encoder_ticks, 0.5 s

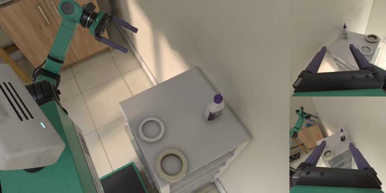R joints -14 53 42 97 -53 90 -49, 385 -298 284, 43 86 -27, 83 -49 -25, 80. L joints -10 45 50 103 -74 90 -59, 405 330 258, 63 -66 -40, -75 -65 -10, 80. Torso joints 784. Camera 250 -253 879, 14 48 -87, 89 -44 -10
1892,2656,2531,3156,1443,3073,1488,80,1939,2562,2613,3214,1205,3077,1382,80,784

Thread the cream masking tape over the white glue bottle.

1892,2657,2531,3155,1444,3073,1488,80,1936,2586,2555,3273,1160,3029,1455,80,784
